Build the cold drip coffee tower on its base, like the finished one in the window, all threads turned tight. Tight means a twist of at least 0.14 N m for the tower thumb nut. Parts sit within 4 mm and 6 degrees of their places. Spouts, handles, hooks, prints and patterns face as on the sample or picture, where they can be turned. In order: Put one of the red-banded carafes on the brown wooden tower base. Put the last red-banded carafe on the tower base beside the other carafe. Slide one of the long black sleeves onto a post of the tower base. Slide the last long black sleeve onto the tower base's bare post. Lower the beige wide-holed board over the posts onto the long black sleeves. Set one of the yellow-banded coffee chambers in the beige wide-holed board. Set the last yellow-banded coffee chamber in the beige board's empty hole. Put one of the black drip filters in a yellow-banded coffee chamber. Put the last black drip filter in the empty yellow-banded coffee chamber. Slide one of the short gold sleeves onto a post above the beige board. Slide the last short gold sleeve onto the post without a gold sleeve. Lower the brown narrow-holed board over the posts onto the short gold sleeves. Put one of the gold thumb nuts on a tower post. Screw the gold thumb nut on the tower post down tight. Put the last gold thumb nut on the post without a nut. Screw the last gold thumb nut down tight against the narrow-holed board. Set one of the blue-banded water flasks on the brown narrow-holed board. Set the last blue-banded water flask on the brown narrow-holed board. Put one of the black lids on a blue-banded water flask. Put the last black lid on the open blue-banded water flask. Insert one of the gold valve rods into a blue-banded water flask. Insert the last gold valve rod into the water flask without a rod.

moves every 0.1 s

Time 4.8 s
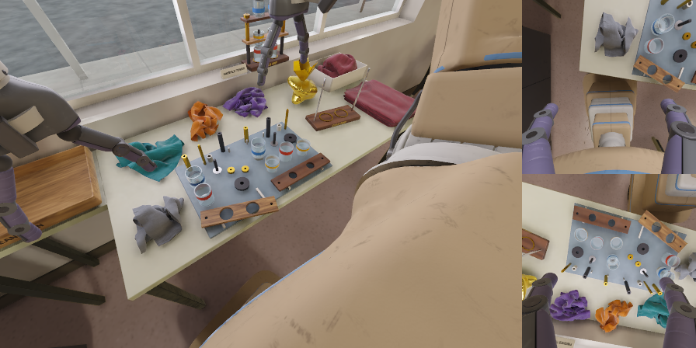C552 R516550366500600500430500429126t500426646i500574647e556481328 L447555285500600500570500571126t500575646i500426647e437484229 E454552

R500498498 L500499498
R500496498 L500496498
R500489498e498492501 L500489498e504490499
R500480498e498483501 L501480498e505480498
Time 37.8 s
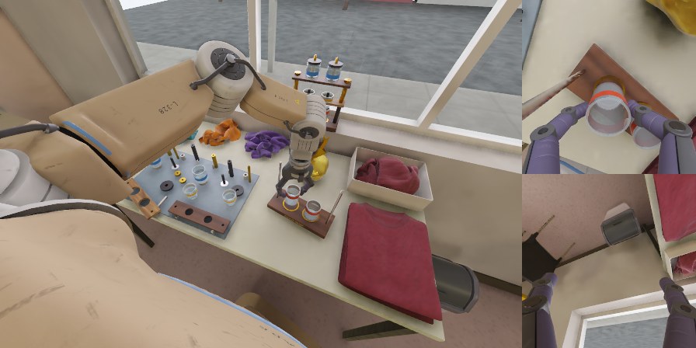C548 R653563254532591526437500578126t500426646i500574647e616493183 L529635348500600501599500515042t500528645i500470646e484535333 E536548

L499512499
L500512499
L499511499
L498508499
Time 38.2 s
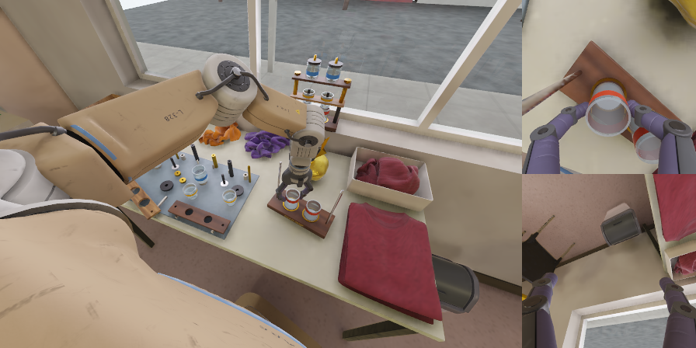C548 R653563254532591526437500578126t500426646i500574647e616493183 L529640348500600501599500515042t500528645i500470646e485539333 E536548

L498504500
hold
L499500499
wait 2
Lt500487497i500520495
Lt500496499i500507499
Lt500501500i500499500
Lt500503500i500497500
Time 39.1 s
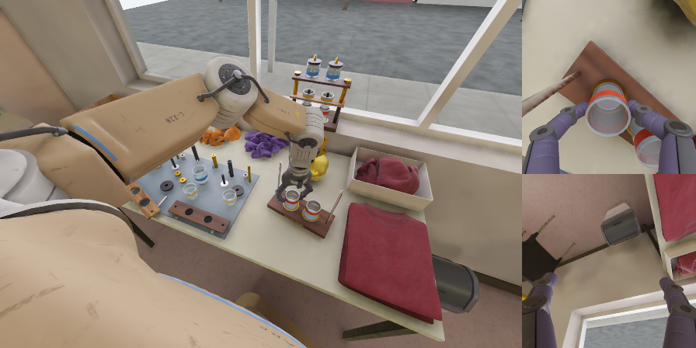C548 R653563254532591526437500578126t500426646i500574647e616493183 L529641348500600501599500515045t500530646i500469646e485540332 E536548

Lt500505500i500495500
Lt500509500i500493500
Lt500507500i500495500
hold
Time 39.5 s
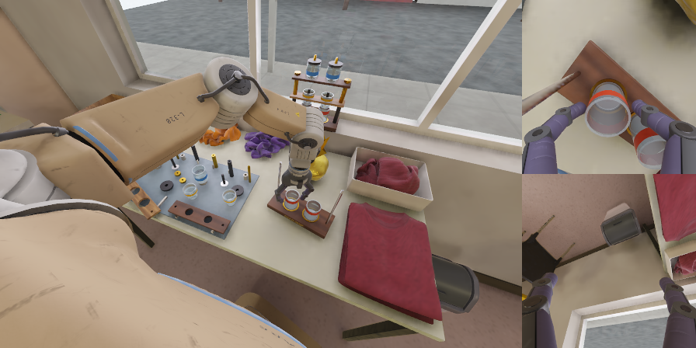C548 R653563254532591526437500578126t500426646i500574647e616493183 L529641348500600501599500515059t500538646i500463646e486540332 E536548

L498497500
L498492500
L499485499
L499474499
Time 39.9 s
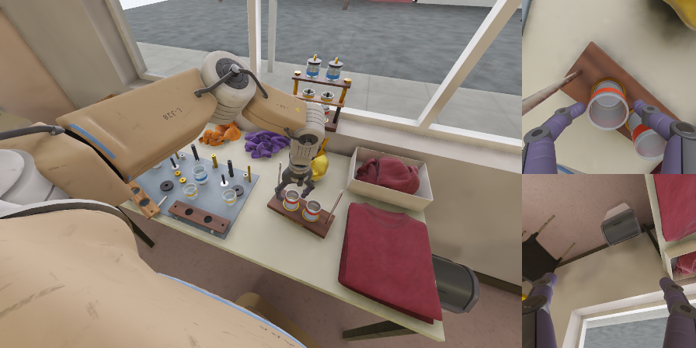C548 R653563254532591526437500578126t500426646i500574647e616493183 L529637348500600501599500515060t500538646i500462646e485538333 E536548

L498463500499500500500
L498453500
L498448499
L498444499
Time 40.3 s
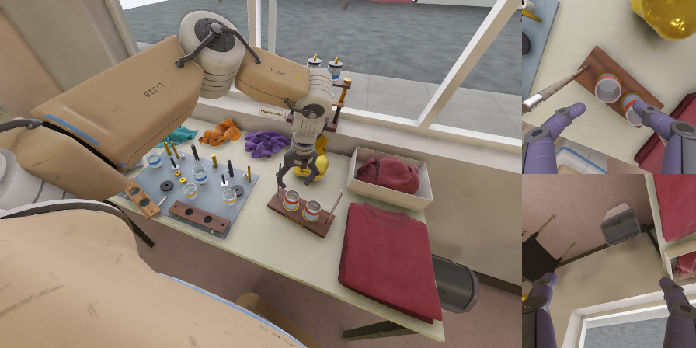C548 R653563254532591526437500578126t500426646i500574647e616493183 L529618348500600500599500515060t500538646i500462646e481526334 E536548

L498445499
L499451499
L498461499
L498472499
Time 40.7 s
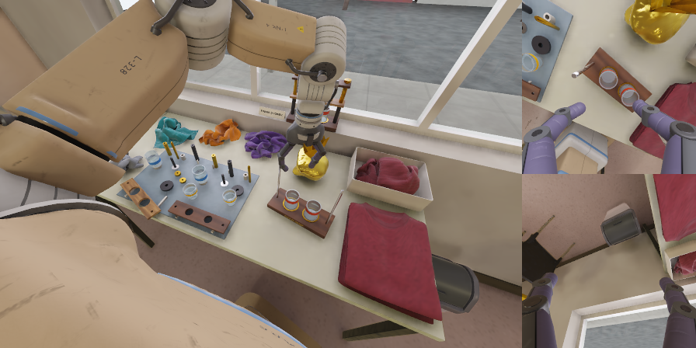C548 R653563254532591526437500578126t500426646i500574647e616493183 L529599348500600500599500515060t500538646i500462646e479514332 E536548

L498481499
hold
L498496500
hold
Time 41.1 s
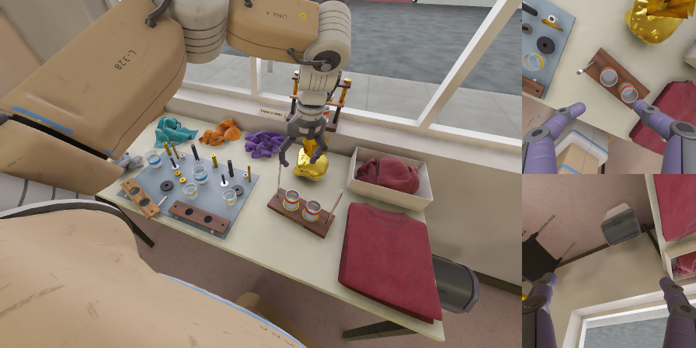C548 R653563254532591526437500578126t500426646i500574647e616493183 L529596348500600500599500515060t500538646i500462646e479511331 E536548

hold
L499499499 B500501501
B497509510
B491523525
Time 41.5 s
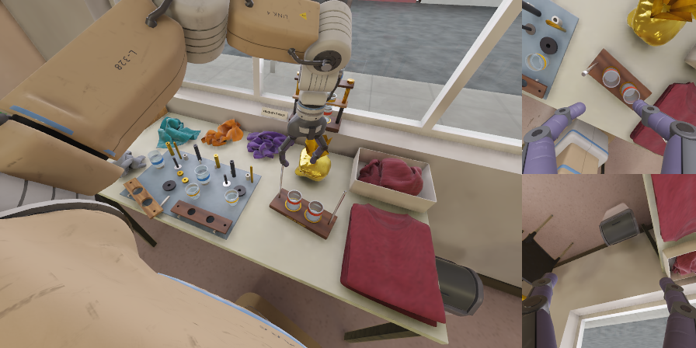C548 R652564254531591526437499578126t500426646i500574647e615493182 L529596348499600500599501515060t500538646i500462646e479511331 E536548

B486536538
B483542545
B485538541
B489527530
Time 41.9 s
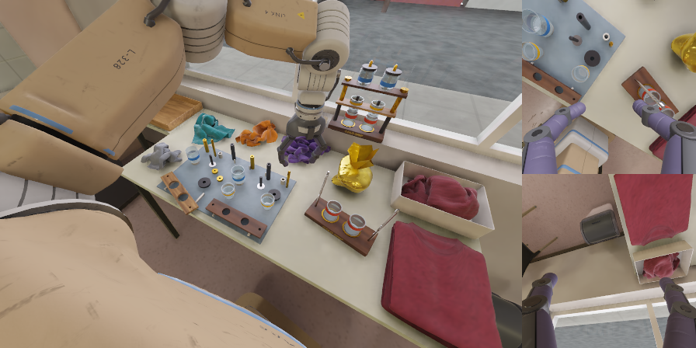C548 R653562254532591526437500578126t500426646i500574647e619493180 L530596348501600500599500515060t500538646i500462646e483511330 E536548

hold
hold
hold
hold
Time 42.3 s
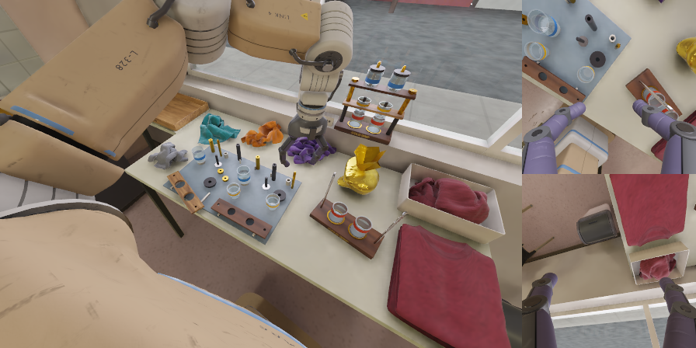C548 R653564254531591526437499578126t500426646i500574647e616493184 L529596348499600500599501515060t500538646i500462646e479511331 E536548

hold
hold
hold
hold
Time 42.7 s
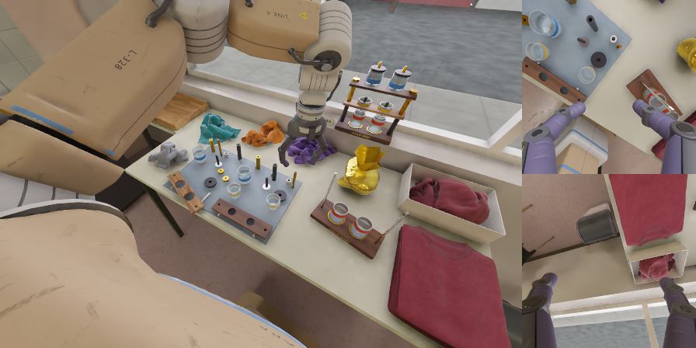C548 R653563254532591526437500578126t500426646i500574647e616493183 L529596348500600500599500515060t500538646i500462646e479511331 E536548

hold
hold
L495501504502500500500t500498500i500502500
L492504510504501500500t500488500i500512500
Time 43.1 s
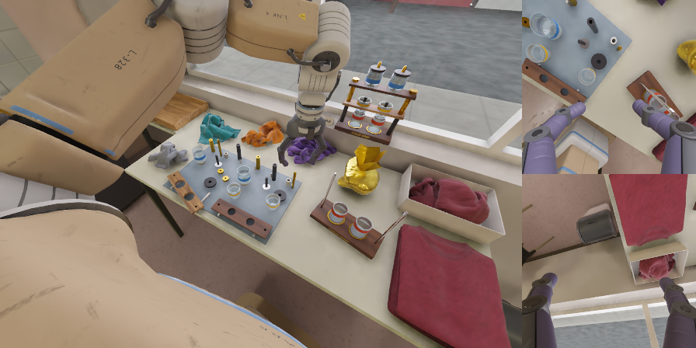C548 R653563254532591526437500578126t500426646i500574647e616493183 L529596350500600502599500515058t500537646i500463646e479511331 E536548

L487508517507501501500
L482511524510502501500t500496500i500504500
L477515532513502502500t500496499i500508499
L473517536515503502500t500497500i500504500
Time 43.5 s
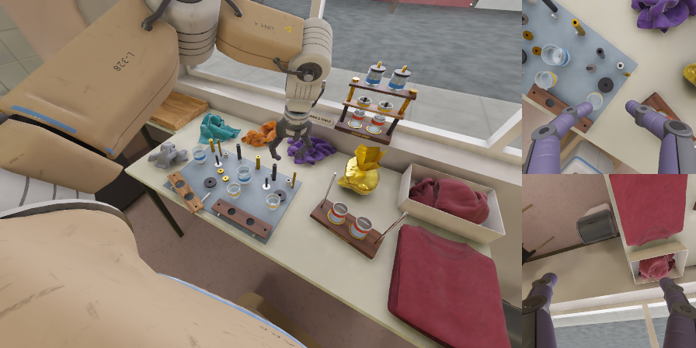C548 R653563254532591526437500578126t500426646i500574647e616493183 L521602361498599517599500512038t500528645i500473646e475512334 E536548

L470519538516503502500t500494499i500508498
L469519539517503501500t500488497i500516495
L468518538517503501500t500499500i500503500e478520514
L467519538517503501500t500494499i500509498e474526515
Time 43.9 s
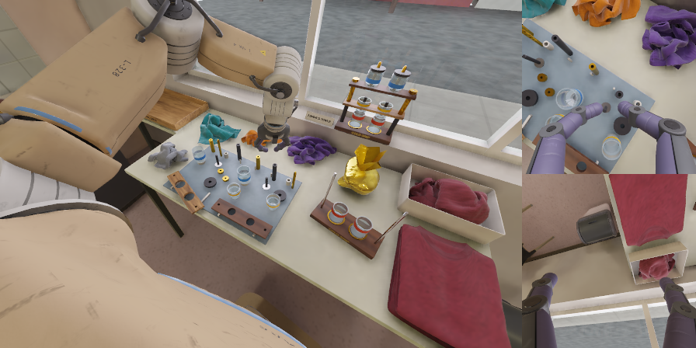C548 R653563254532591526437500578126t500426646i500574647e616493183 L509610378497592539600500507021t500520644i500483644e467518339 E536548

L466519537516503501500t500506502i500491503e473529514
L466519536516503501500e471528511
L464518535516502501500e470529509
L465518534516502500500t500502501i500496501e467531507
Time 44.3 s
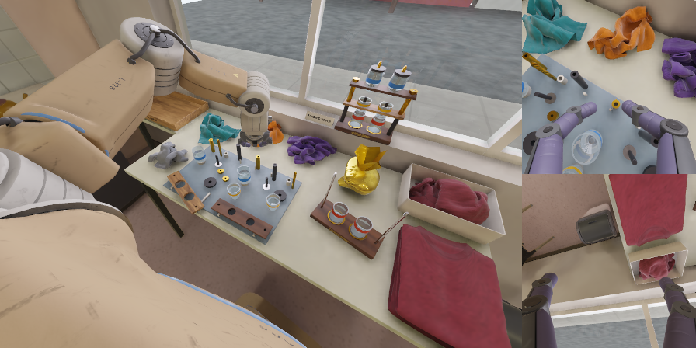C548 R653563254532591526437500578126t500426646i500574647e617493183 L495618394497581558600501504032t500525646i500476646e454529343 E536548

L466517532515503500500e467526505
L466516530515503500500e469524501
L472513524513502500500e473522500
L477511519510502500500e478518499
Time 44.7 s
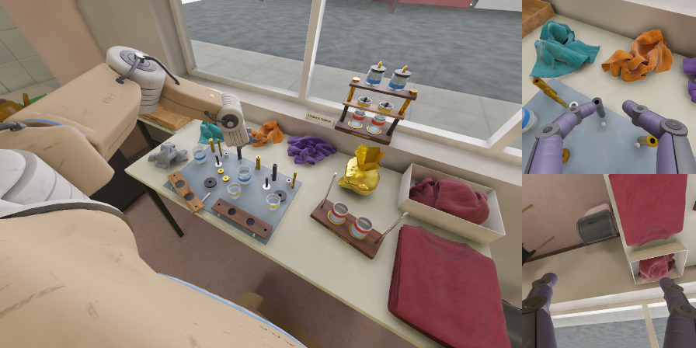C548 R653563254532591526437500578126t500426646i500574647e617493183 L483625406499569573600501501033t500525646i500476646e442539344 E536548

L483507513507502499500e483512498
L488503508505501499500e489509498
L494501503
hold
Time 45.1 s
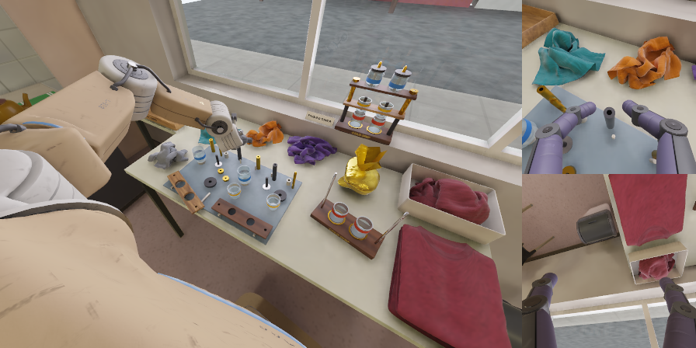C548 R653563254532591526437500578126t500426646i500574647e617493183 L479626410500565576600500500033t500525646i500476646e436543344 E536548

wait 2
L499498499
L499499499
L499504499
L499509499
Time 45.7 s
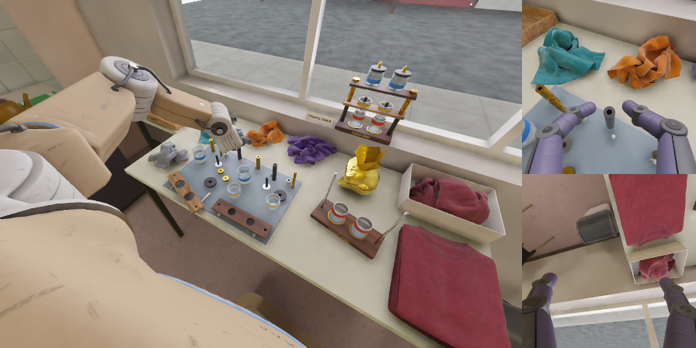C548 R653563254532591526437500578126t500426646i500574647e617493183 L479628410500565576600500500033t500525646i500476646e436543344 E536548

L499515499
L500517499t500495500i500504500
L500515499e506513499
L500510499t500495500i500505500e504510499
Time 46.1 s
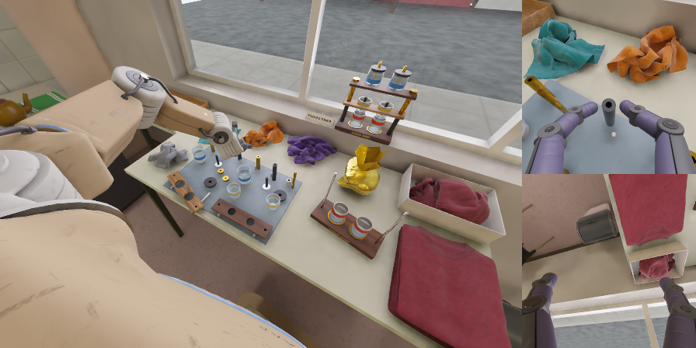C548 R653563254532591526437500578126t500426646i500574647e617493183 L479635410500565576600500500026t500521646i500479646e438547343 E536548

L499504499t500495500i500504500e502506499
L499501499t500495500i500504500
Lt500495500i500504500
Lt500495500i500504500
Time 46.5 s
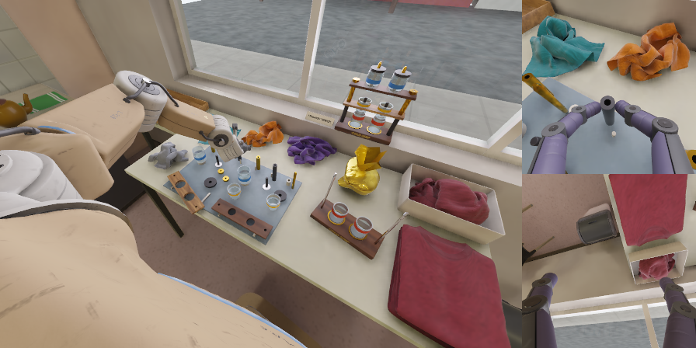C548 R653563254532591526437500578126t500426646i500574647e617493183 L479636410500565576600500500016t500515646i500483646e439549343 E536548

Lt500495500i500504500
Lt500497499i500504499
Lt500492496i500514494
Lt500486493i500523489
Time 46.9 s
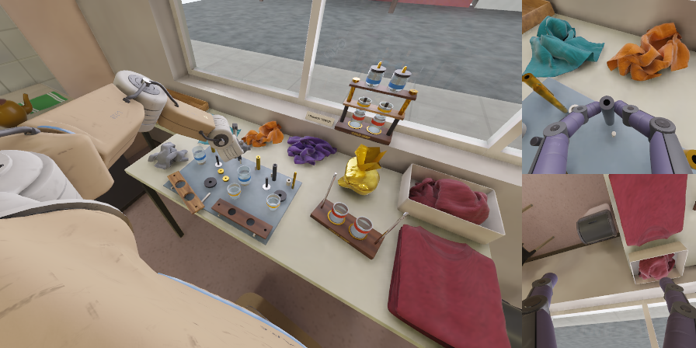C548 R653563254532591526437500578126t500426646i500574647e617493183 L479636410500565576600500500012t500513646i500485646e439549343 E536548

L500497499t500484492i500525488
L500493499
L501488498500501500500
L503480497
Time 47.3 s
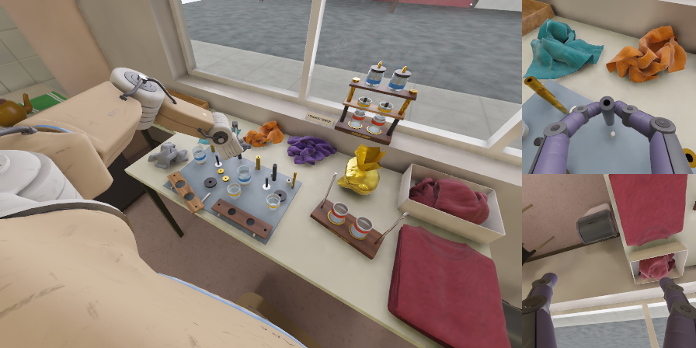C548 R653563254532591526437500578126t500426646i500574647e617493183 L479633409501565576600500499010t500512645i500485646e438548343 E536548

L506472496500502500500
L514466493500505500500
L521464489500507500500
L531464484500510500500
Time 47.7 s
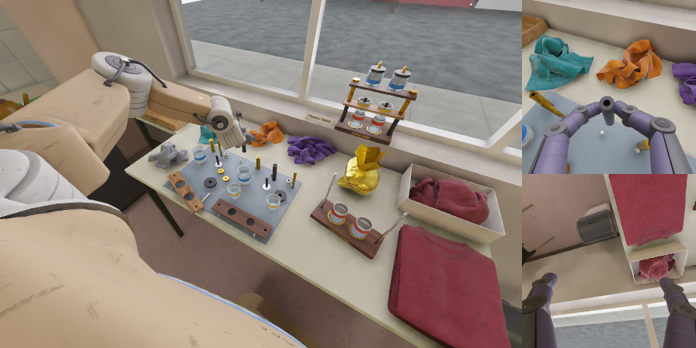C548 R653563254532591526437500578126t500426646i500574647e617493183 L486619406507565576600500491010t500512645i500485646e435541344 E536548

L538467481500512500500
L543472477500514500500
L544477475500515500500
L544482474500515500500
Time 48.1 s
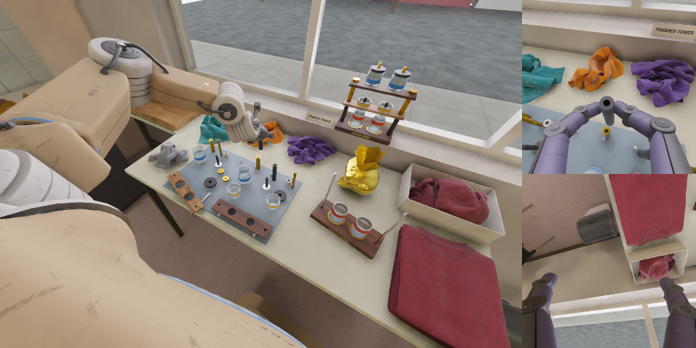C548 R653563254532591526437500578126t500426646i500574647e617493183 L504609396522564573596500471010t500512645i500485646e438535344 E536548

L545484473500515500500
L546485471500515500500
L545486470500516500500e522491501
L544486468500516500500e522491499
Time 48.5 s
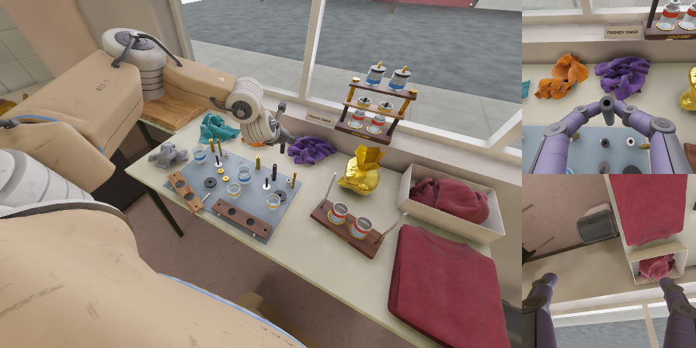C548 R653563254532591526437500578126t500426646i500574647e617493183 L524604384538565566587500450010t500512645i500485646e446532344 E536548

L542486468500515500500e522493498
L542486467500515499500e523492498
L541486467500515499500e522493497
L541486467500515500500
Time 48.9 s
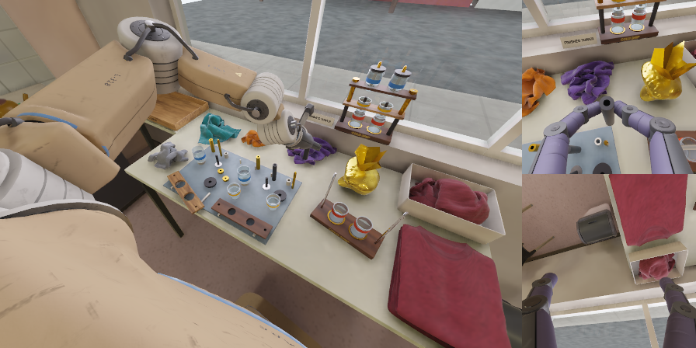C548 R653563254532591526437500578126t500426646i500574647e616493183 L542598370551564557574500433010t500512645i500485646e455528343 E536548

L541486465499516500500
L540486464499516500500
L539485463500516500500
L537486463500515499500
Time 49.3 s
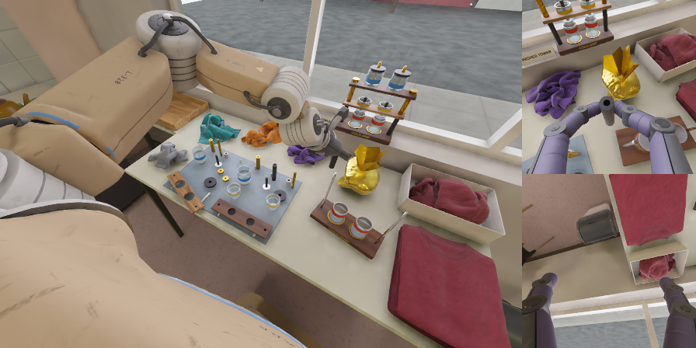C548 R653563254532591526437500578126t500426646i500574647e616493183 L560593355562565544557500418010t500512645i500485646e465526341 E536548

L537486462500515499500
L536486462500515500500
L536485461500515500500
L535486460500516499500
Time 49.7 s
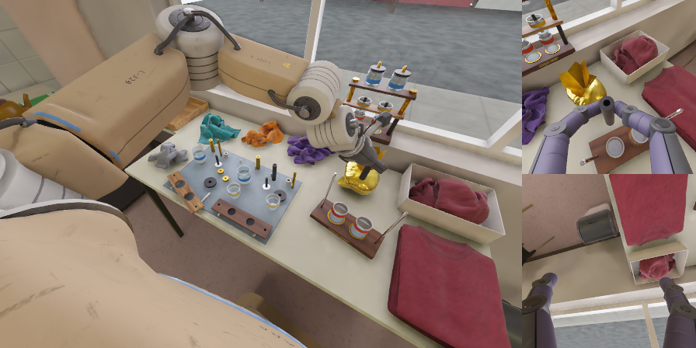C548 R653563254532591526437500578126t500426646i500574647e616493183 L575588339570565530538501408010t500512645i500485646e475524337 E536548

L533486460500515499500
L531487460499515500500
L528488463499514500500
L523490468500512499500
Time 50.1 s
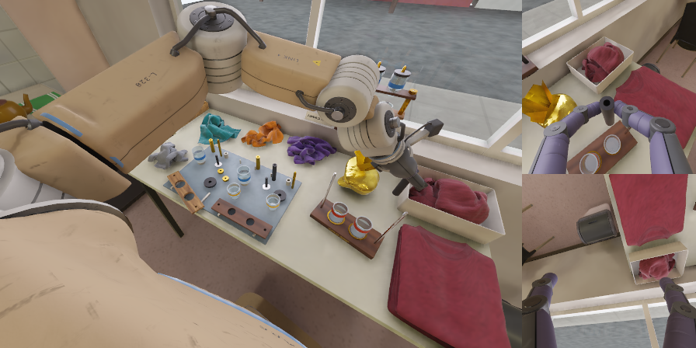C548 R653563254532591526437500578126t500426646i500574647e616493183 L589583322575565514519500402010t500512645i500485646e485522331 E536548

L518492474500509499500
L512494481500507500500
L508496487500504500500
L503497494500502499500
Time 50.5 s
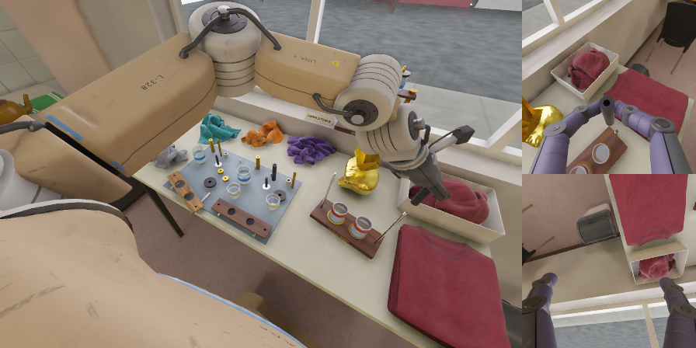C548 R652563254532591526437500578126t500426646i500574647e616493183 L594582315576565508510500401010t500512645i500485646e489522328 E536548

hold
hold
hold
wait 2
L496500497i500525488
